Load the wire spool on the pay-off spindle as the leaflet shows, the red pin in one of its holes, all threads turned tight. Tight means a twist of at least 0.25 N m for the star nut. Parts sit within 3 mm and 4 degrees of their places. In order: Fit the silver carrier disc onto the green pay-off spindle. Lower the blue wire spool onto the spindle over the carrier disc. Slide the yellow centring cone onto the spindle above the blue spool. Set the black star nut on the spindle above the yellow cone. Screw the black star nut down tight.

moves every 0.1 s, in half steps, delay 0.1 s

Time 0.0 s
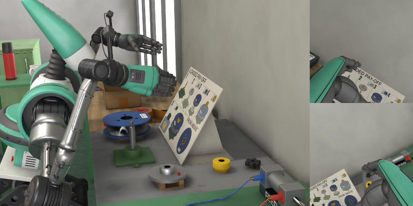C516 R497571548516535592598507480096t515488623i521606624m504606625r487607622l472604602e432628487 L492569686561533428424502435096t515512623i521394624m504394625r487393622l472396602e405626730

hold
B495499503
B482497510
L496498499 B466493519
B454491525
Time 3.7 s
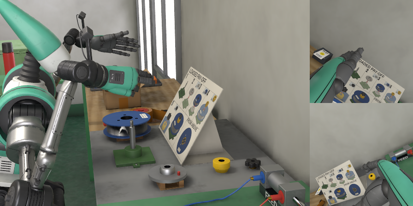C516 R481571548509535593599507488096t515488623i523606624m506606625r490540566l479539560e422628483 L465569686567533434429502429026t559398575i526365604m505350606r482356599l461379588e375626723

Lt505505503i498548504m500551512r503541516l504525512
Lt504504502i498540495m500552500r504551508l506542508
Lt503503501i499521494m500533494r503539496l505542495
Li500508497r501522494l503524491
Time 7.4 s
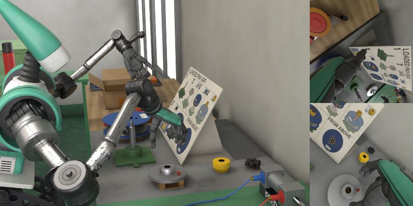C516 R505628570494600507591503542070t515505625i523589626m506589625r490540566l479539560e449623493 L486593709537510408477405480000t564404580i523420605m505416611r487422606l469432591e395614725

R505508505490498492500 L472550479557530521500e501456506
R500500502497500495500 L470548479557532519500e496452507
L469552481557530521500e497460505
L472552479557530521500e502466502
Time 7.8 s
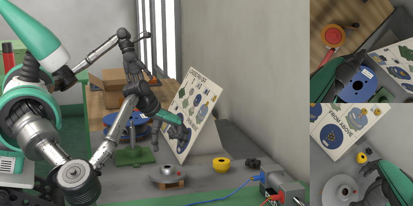C516 R506629571500600500590500543070t515505625i523589626m506589625r490540566l479539560e450623495 L480605706514549414482416449000t564404580i523420605m505416611r487422606l469432591e396606725

L474552478555530521500e504468501
L477548476551528518500e506470499
R500500500 L479538483540522515500e500476500
L486524489526514510500
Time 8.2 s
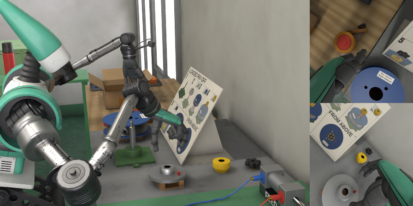C516 R506630571500600500590500543070t515505625i523589626m506589625r490540566l479539560e450623495 L474616702491577437481437425000t564404580i523420605m505416611r487422606l469432591e397599726

L493512494
L497506497504502501500
L500500500
L500498500
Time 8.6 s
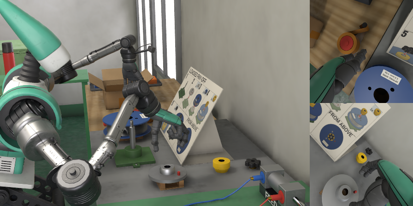C516 R507630571500600500590500543070t515505625i523589626m506589625r490540566l479539560e450623495 L473619702486582445479443421000t564404580i523420605m505416611r487422606l469432591e397598726

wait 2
R498508500
R498520502
R495540503500500502500
R495554505
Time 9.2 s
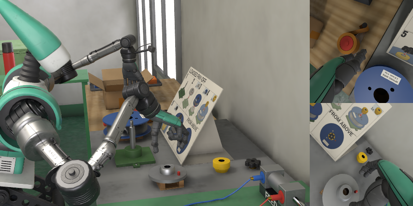C516 R506631571500600500590500543070t515505625i523589626m506589625r490540566l479539560e449623494 L473619702486582445479443421000t564404580i523420605m505416611r487422606l469432591e397598726

R495560503
R495556503
R498548502
R500542500e485512495
